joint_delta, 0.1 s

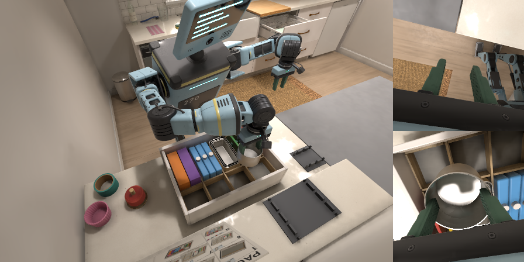R joints 128 13 -90 76 -77 96 73, 537 -34 205, -1 0 -100, -14 -99 0, 67. L joints 132 91 -83 136 107 -107 39, 300 390 196, 0 0 -100, -14 -99 0, 41. Torso joints 424. Base. Camera 825 -419 802, -60 32 -73, 52 85 -6

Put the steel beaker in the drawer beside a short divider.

R492399495346487501446503 B500500500
